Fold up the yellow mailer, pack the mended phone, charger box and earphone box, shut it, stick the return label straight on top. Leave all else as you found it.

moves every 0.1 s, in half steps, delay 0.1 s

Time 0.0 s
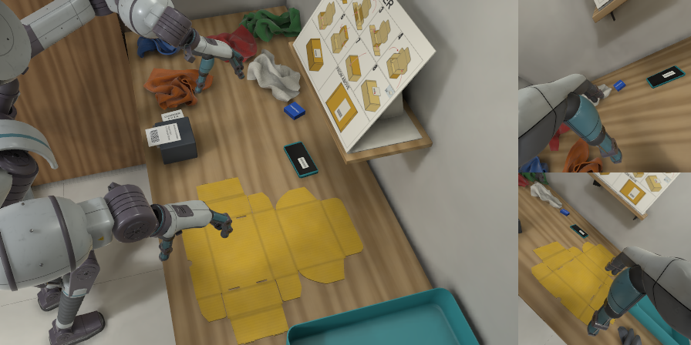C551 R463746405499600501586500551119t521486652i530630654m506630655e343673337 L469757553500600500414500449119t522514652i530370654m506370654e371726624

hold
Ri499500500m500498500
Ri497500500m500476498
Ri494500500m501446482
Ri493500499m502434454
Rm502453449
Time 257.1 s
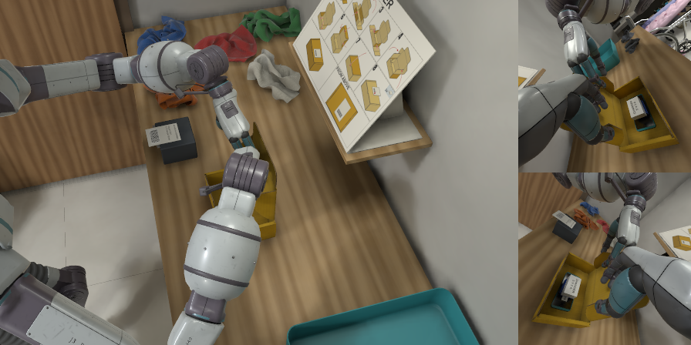C551 R494754453517598511491491599038t521525653i530584655m506583655e456753327 L486759484520598501452509587048t521475653i530407655m506406655e380754562

R493448517497534510500t501509499i500497499m500499499 L479468502500500500500t501502500
R505460520497536512500t500501500i500498500m500499500 L481470507t500501500
R507464521497536512500t499500501i500500501m500499501 L481472515498498501500m500501500
R505462520497536510500t500504500i500498500m500499500 L481476524495498503500
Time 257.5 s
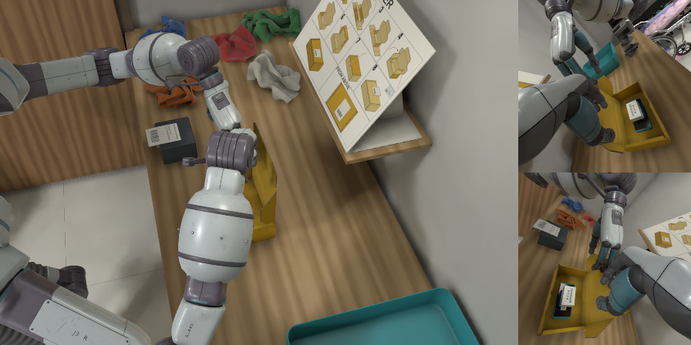C551 R491741455512599506514493599029t522533652i530581654m506583654e461748333 L482752484520598501452509587052t522478653i530406655m506405654e379752564

R505464520497536510500t501517496i500490497m500495498 L485484533495496503500
R507466521497536510500t500501500i500501500m500500501 L489492540495496505500
R509472519498536508500i500504501m500501501 L491496541495496505500
R509478519498536508500 L493498542495496505500
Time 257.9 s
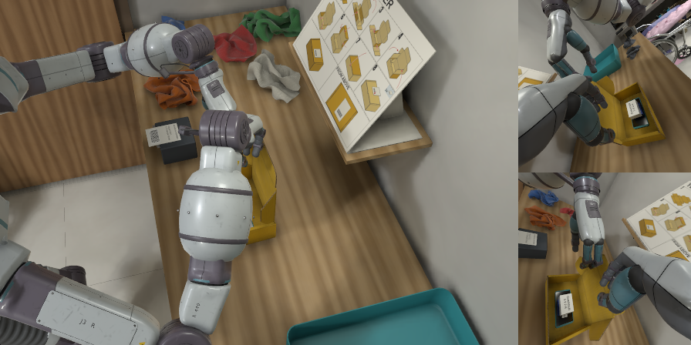C551 R492734460505600501540497592016t522542651i530576653m506580653e465743341 L478748491518598498449511586052t521478653i530406655m506405654e375749568

R511482520498536508500m500501500 L493496542495496503500
R511484522498536506500 L491496541493496502500
R512488522497538503500 L491498541493496504500
R514492523497538503500 L491498541495496505500
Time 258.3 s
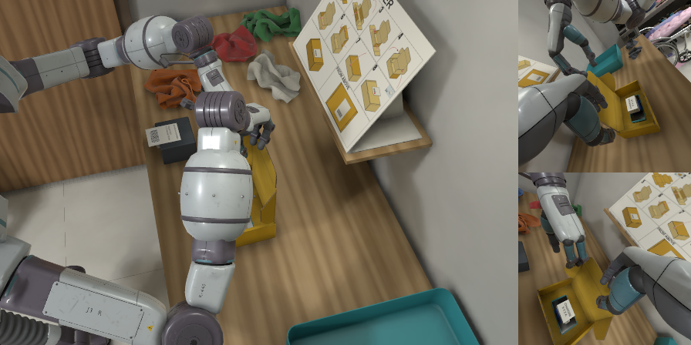C551 R494730464499600500563501578028t521534653i530582654m506582654e469739349 L476747499516599494447514584052t521478653i530406655m506405654e369748571

R515496521497536503500 L491496539495496503500
R515496521497536503500e514468531 L493496540495496503500
R515496521497538503500e519450522 L491498541495496505500
R517498521497538503500e520442518 L491496541495496505500
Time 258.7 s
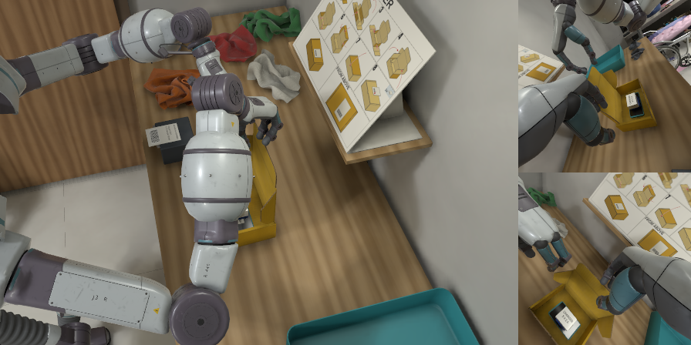C551 R497729468495600498581505558028t521534653i530582654m506582654e471735357 L474747507513599490444516581052t521478653i530406655m506405654e363747573

R515500521497536503500e519446522 L491498541495496503500
R515498521497536503500e516446523 L491498539495496503500
R510498515498524501500e512462518 L494498528497496503500
R505498505e504482507
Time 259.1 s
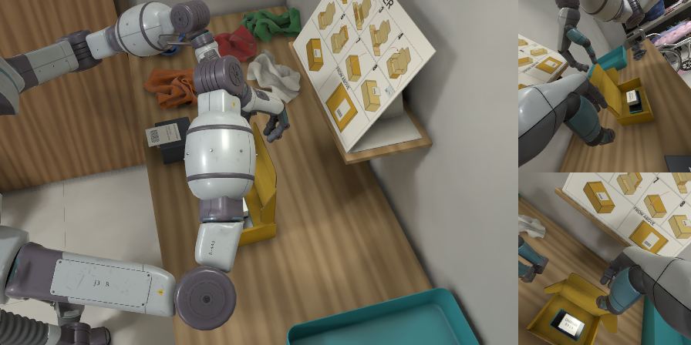C551 R500728472492600498594509534028t521534653i530582654m506582654e475724361 L472746516511598487441517579052t521478653i530406655m506405654e358746576

R501502498500502500500
R501500496 L501500496500500500500
R500502500
R499520502e502490484 L499500502
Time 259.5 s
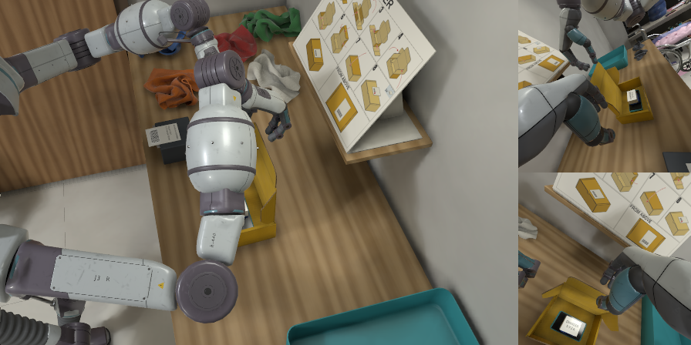C551 R501728473492600498595509529028t521534653i530582654m506582654e476722362 L472746517511599486440517578052t521478653i530406655m506405654e357745576

R500544500500498500500e500490471
R502560494e496508470 L500500500
R502558494
R501544496
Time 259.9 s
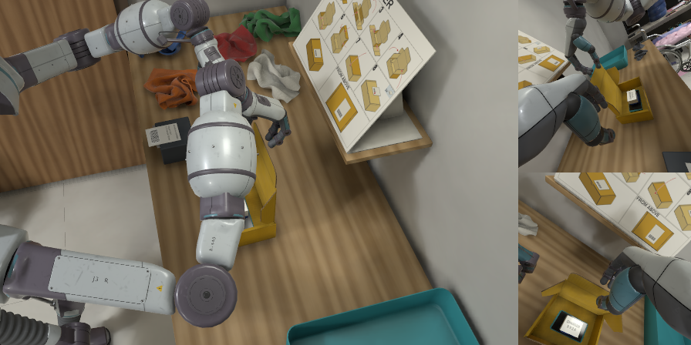C551 R501736473492600497595509530028t521534653i530582654m506582654e476721358 L472746517511598486440517578052t521478653i530406655m506405654e357745576

hold
hold
hold
hold
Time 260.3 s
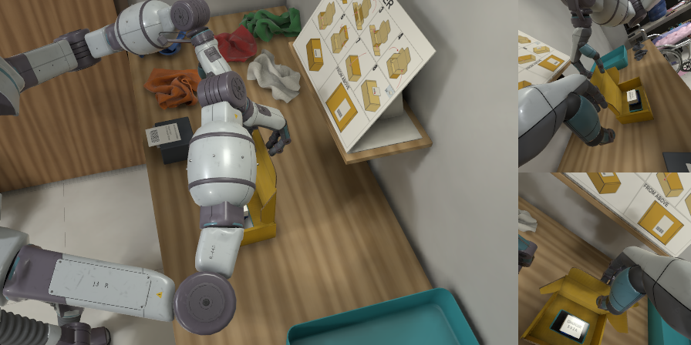C551 R501741472492600497595509530028t521534653i530582654m506582654e475724357 L472746517511598486440517578052t521478653i530406655m506405654e357745576

hold
hold
R498500499
hold
hold
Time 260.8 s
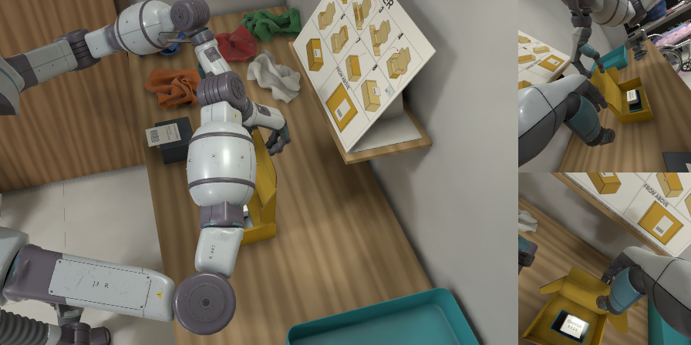C551 R501741472492600498595509530028t521534653i530582654m506582654e475724357 L472746517511598486440517578052t521478653i530406655m506405654e357745576

hold
Rt500502500i500498500m500497500
Rt500505500i500496500m500495500
Ri500496500m500495500
Rt500504500i500495500m500495500
Rt500503500i500495500m500495500
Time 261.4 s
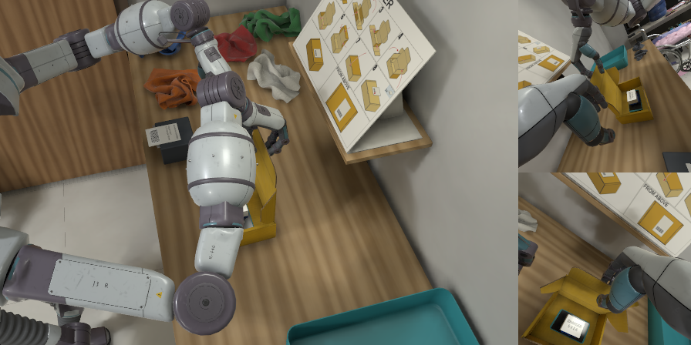C551 R501741472492600498595509530020t522538653i530579654m506578655e475724356 L472746517511598486440517578052t521478653i530406655m506405654e357745576

Rt500503500i500495500m500495500
Rt500504500i500495500m500495500
Rt500504500i500495500m500495500
Rt500504500i500495500m500494500
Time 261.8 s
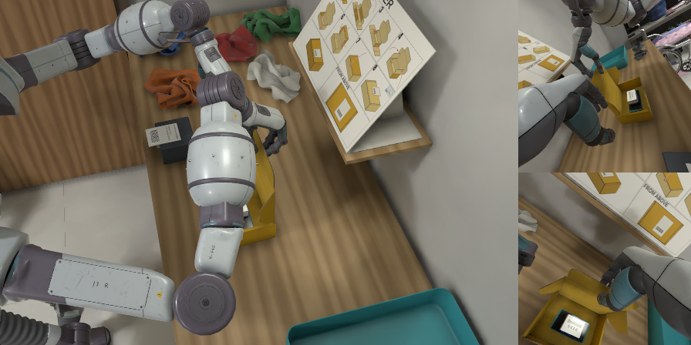C551 R501741472492600497595509530010t522542653i530573655m506572655e475724356 L472746517511598486440517578052t521478653i530406655m506405654e357745576

Rt500504500i500495500m500494500
Rt500504500i500495500
Rt499500500i500498500m500498499
Rt501509496i500494497m500496497
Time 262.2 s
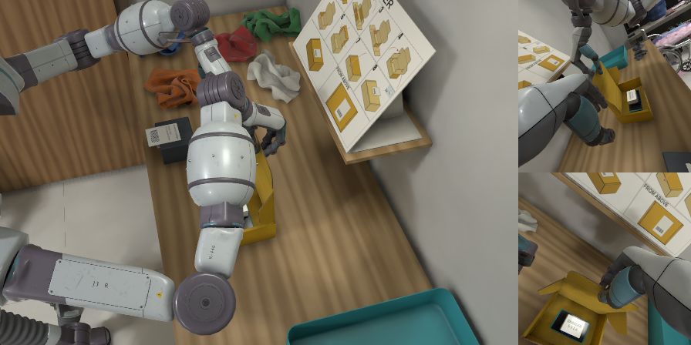C551 R501741472492600498595509530001t522545653i530567655m506567656e475724356 L472746517511598486440517578052t521478653i530406655m506405654e357745576

Rt502522492i499487494m500492496
Rt504533485i499480490m501489494
Rt504531486i499481491
Ri500480491m501488494
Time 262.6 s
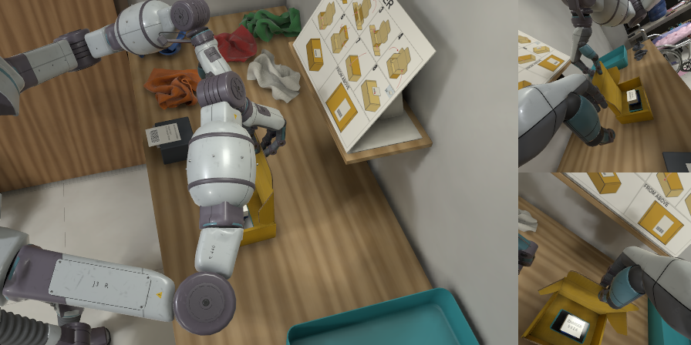C551 R501741472492600498595509530000t522548652i529565654m506566654e475724356 L472746517511598486440517578052t521478653i530406655m506405654e357745576

Rt504530487
hold
hold
hold
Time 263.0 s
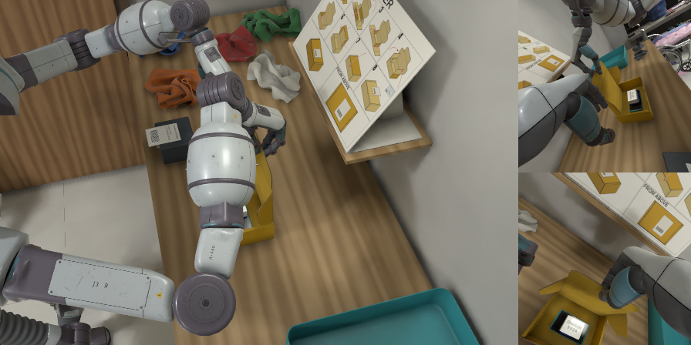C551 R501741472492600498595509530000t520548652i525565654m505565654e475724356 L472746517511598486440517578052t521478653i530406655m506405654e357745576

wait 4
R502498501504500485500
R504500501509500469500
R504502501510500463500
R506502502510500463500
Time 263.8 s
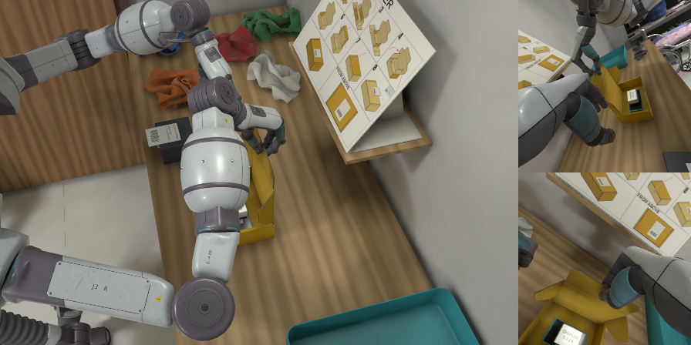C551 R502741473506600502595494530000t520548652i525565654m505565654e474725354 L472746517511598486440517578052t521478653i530406655m506405654e357745576

R508504502512500464500e491512473
R508504502513500462500e491512473
R508508502513500462500t505529487i503479490e491518475
R506512502511500461500e488528478
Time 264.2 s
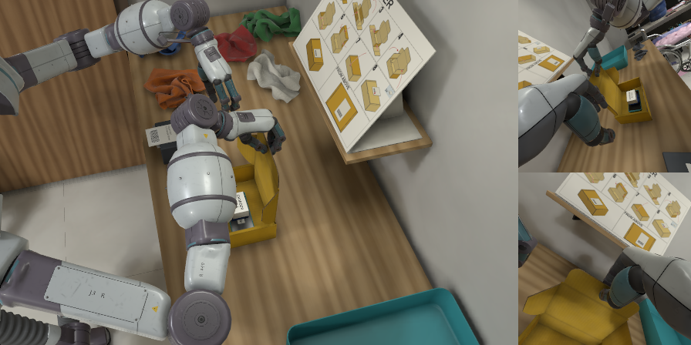C551 R505741474532594510590467529000t520549652i526566654m505566655e472728348 L472746517511598486440517578052t521478653i530406655m506405654e357745576

R508516502511500461500e487530480
R508522502513500462500i494481491e485530481
R508528502512500464500
R504532499510500463500t502527488i495479490m501485492
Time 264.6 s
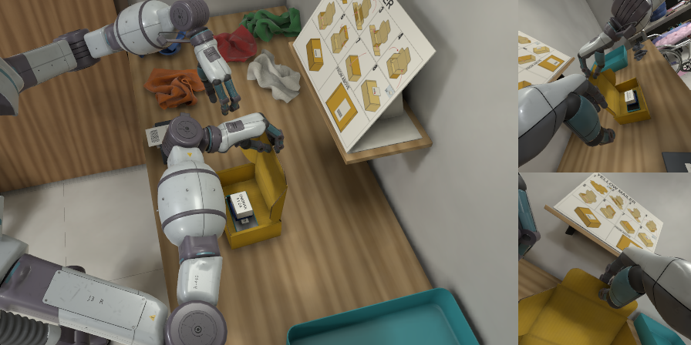C551 R506742475556581518577441525000t521550651i530567655m505568656e470733344 L472746517511598486440517578052t521478653i530406655m506405654e357745576

R499538496511500461500i502476489
R490546493511502461500t506527488i502477490m502486493e478546483
R480562490510502463500e473550484
R474568489510500465500e471554486
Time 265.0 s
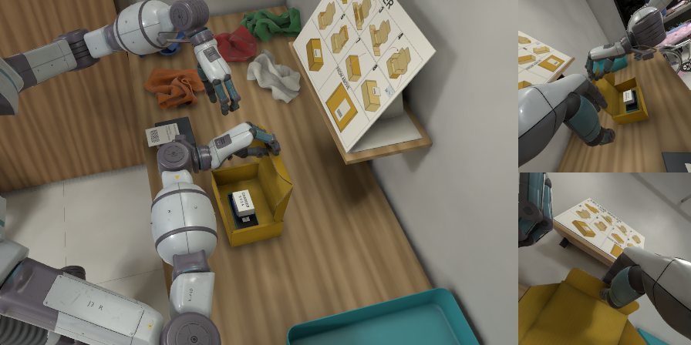C551 R505746474576561524558421519000t521551651i530567655m505568656e466741341 L472746517511598486440517578052t521478653i530406655m506405654e357745576

R481554493506500479500e479540492
R494530498
hold
hold
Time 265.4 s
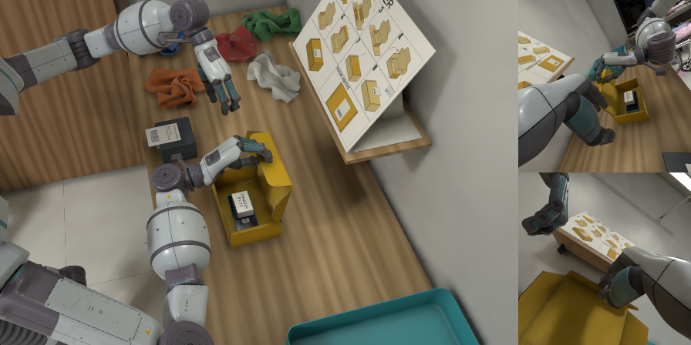C551 R502752473583548527546412515000t522548652i532567655m506568655e462748339 L472746517511598486440517578052t521478653i530406655m506405654e357745576

R502516501498500508500t503529488i497480491m500488494
R490516497495500519500t501514495i498490496m500494497
R479516494489502532500t501500500i501500500m501500500
R476520491486502542500t502500500i503500500m501499500e506488502
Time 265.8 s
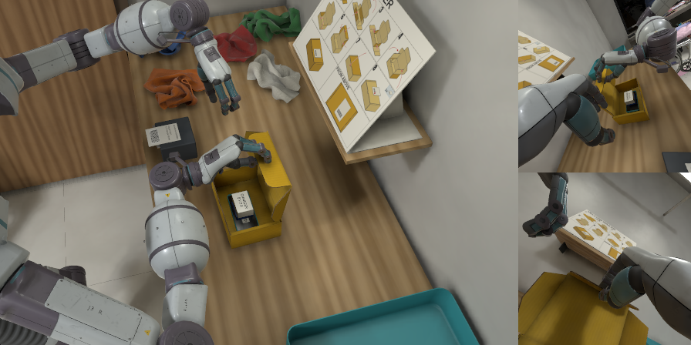C551 R500752472580553526551415516001t521547653i529568655m505570656e462748339 L472746517511598486440517578052t521478653i530406655m506405654e357745576

R477522492488500544500t501500499i501499499m501498499e507486504
R483522495488500544500i501497499m500495498e509486507
R490528497486500544500t500504498i501497499m500493497e508490508
R498540499487500540500t500503498i501502499m500493496e504494507
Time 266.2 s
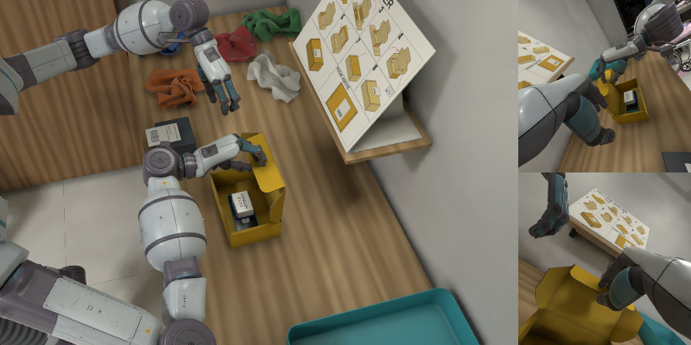C551 R494755470563575520571434523013t522541653i532570655m506579658e464745339 L472746517511598486440517578052t521478653i530406655m506405654e357745576

R504548501491500533500t500494500i499508500m500502497e500502506
R504538501494500521500t499489501i500512500m500510498
Ri499512500m500509500
Ri498510500
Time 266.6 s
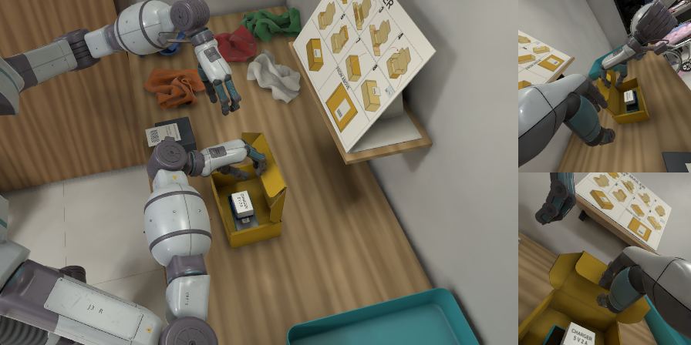C551 R493763470548586515582449527022t521536653i532578655m506579653e464745341 L472746517511598486440517578052t521478653i530406655m506405654e357745576

Rt500499500i498507500
Ri498503499
R497476497499500504500t500497500i499504499m500504500
R485438494497500510500t500493500i499507499m500507500e516470511
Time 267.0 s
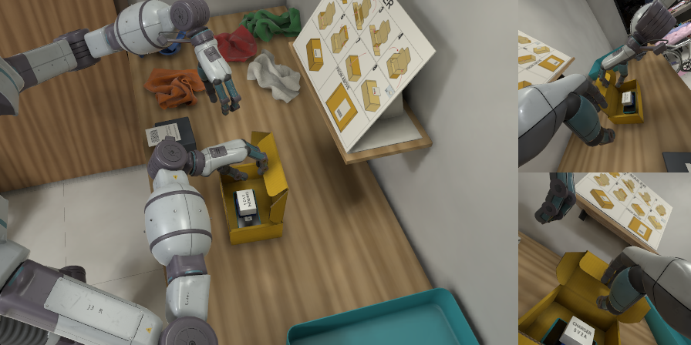C551 R493763470548587515582450527030t521534653i529586654m506582654e464745341 L472746517511598486440517578052t521478653i530406655m506405654e357745576

R489408495497498512500t500490500i500509500m500511500e525450513
R505402495494496513500t500491500i501505501m500513500e526440509
R514424485492486512500m500508500e514448479
R511456468493474510500i501499501m500502500e497458437
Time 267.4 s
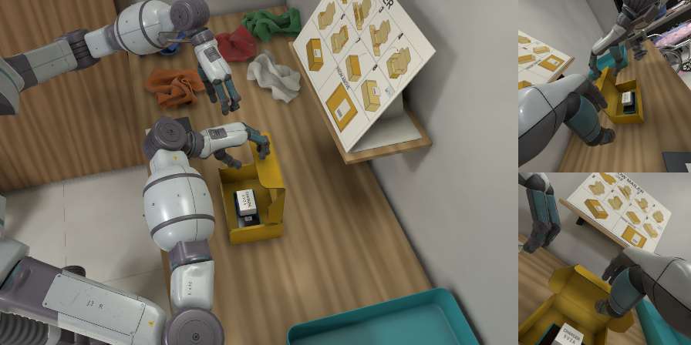C551 R492745469540591513585458530051t521524653i529595654m506595654e468737342 L472746517511598486440517578052t521478653i530406655m506405654e357745576

R505484454493468509500e484470408
R504490449493464509500m500498500e476470402
R501492451493464509500e473468405
R503494453493464509500
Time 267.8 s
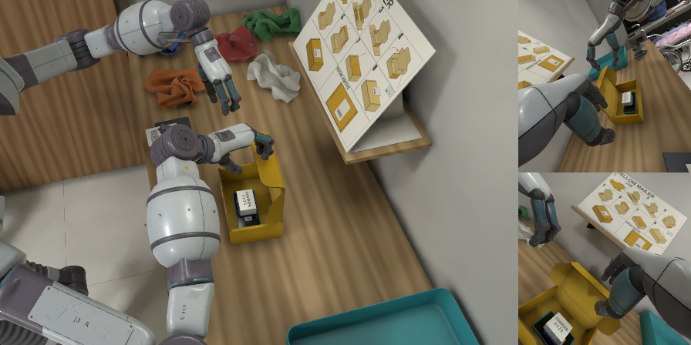C551 R493741460531594516578465552052t521522653i530594655m506595654e466729327 L472746517511598486440517578052t521478653i530406655m506405654e357745576

R503494453493464509500
R503492453493462510500
R503494451493462510500
R503494451495464511500
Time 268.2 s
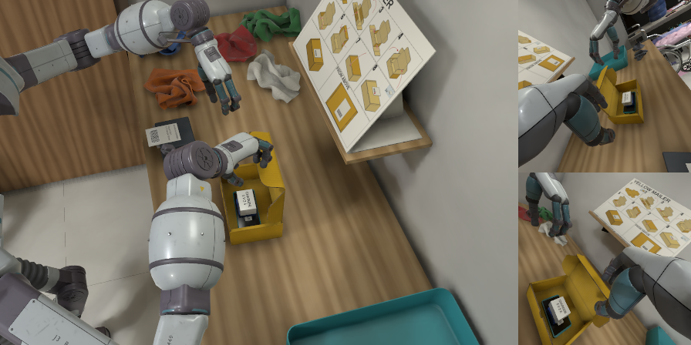C551 R493739450521596517564473572051t521522653i530594655m506594654e460722310 L472746517511598486440518578052t521478653i530406655m506405654e357745576

R506496450493464510500
R506496448493464509500
R516502436493466509500e468472450
R526512422493470509500e463478446
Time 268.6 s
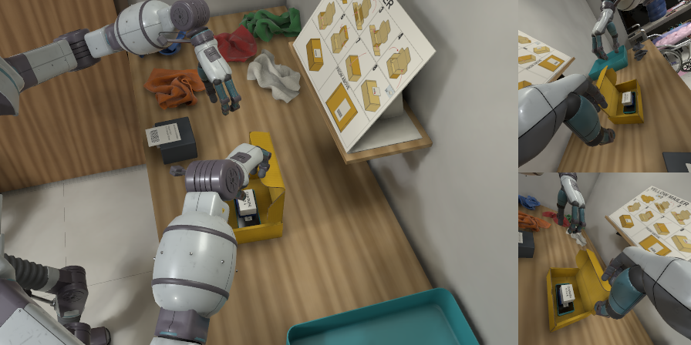C551 R494738440511598517544480588051t521522653i530594655m506594654e455716299 L472746517511598486440517578052t521478653i530406655m506405654e357745576

R536522410494476507500
R541532406495482505500
R532526430497490503500
R515512467498496501500
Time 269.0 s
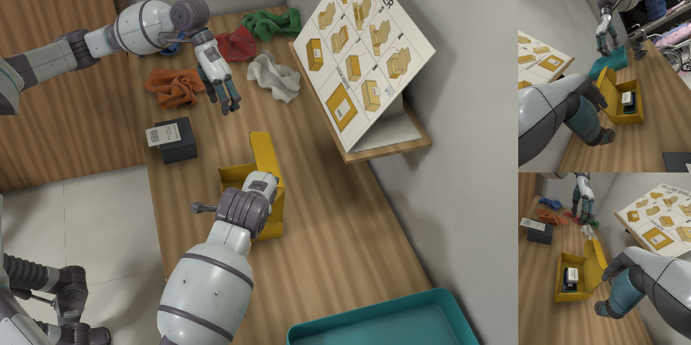C551 R501743421505599514530485594051t521522653i530594655m506594654e446713288 L472746517511598486440517578052t521478653i530406655m506405654e357745576

hold
hold
hold
hold
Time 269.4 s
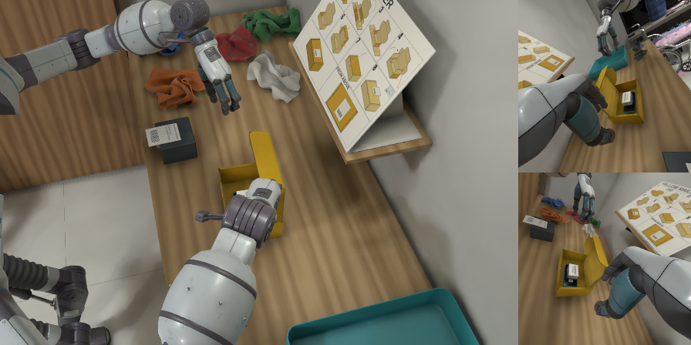C551 R502743420504599513529486595051t521522653i530594655m506594654e445713287 L472746517511598486440517578052t521478653i530406655m506405654e357745576

R501502498
R501502498
hold
hold
R521508514496514501500 L538504496503486503500
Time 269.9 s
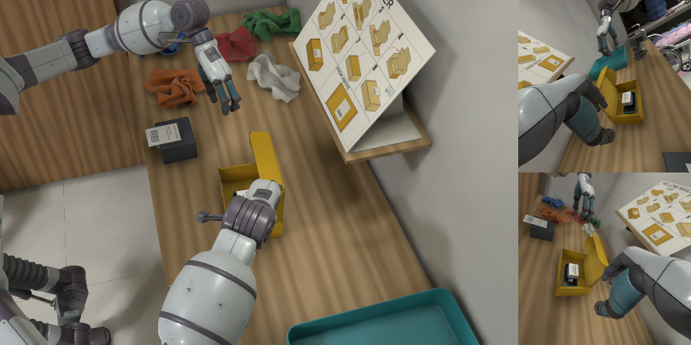C551 R502744419504599513529486595051t521522653i530594655m506594654e445713286 L472746517511598486440517578052t521478653i530406655m506405654e357745576

R541516530491526504500 L575510490509474507500
R556520538489530503500e546498552 L597514488512468510500
R557522541489532503500 L599516488512468510500
R548522545491530502500 L594514485510468507500
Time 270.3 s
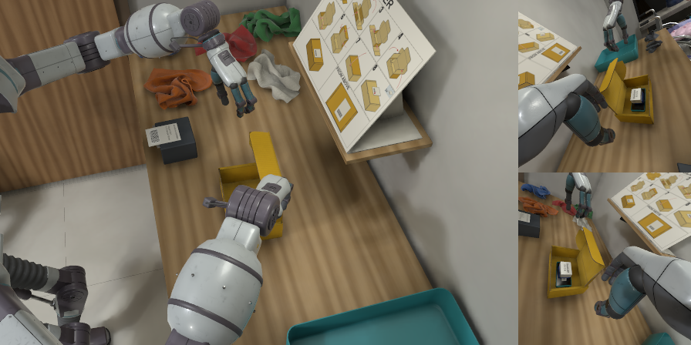C551 R509746424503600507543492590051t521522653i530594655m506594654e450714293 L484748516508599492429511569052t521478653i530406655m506405654e368745573

R537528548491526502500 L581516477511470505500
R520530547494516500500 L559524469508480502500
R503536549498508499500 L535534458504490501500
R493540546 L517542453
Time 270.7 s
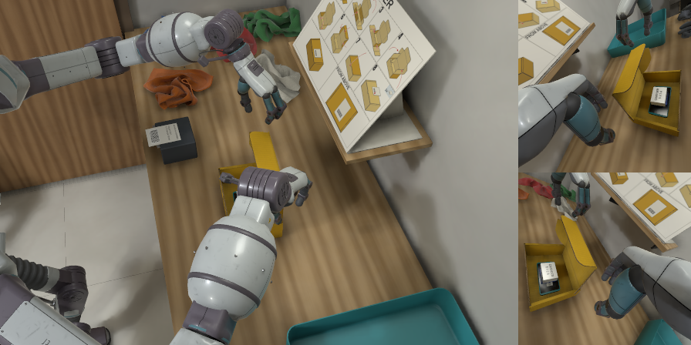C551 R516752433502600501558498581051t521522653i530594655m506594654e459715305 L501752512503600500416502555052t521478653i530406655m506405654e384745565

R490538545 L512540451
R486534542499500496500e513514529 L505538454
R480530540e510512524 L500532454501500496500
R472518532502498494500e504510514 L487522457502498494500
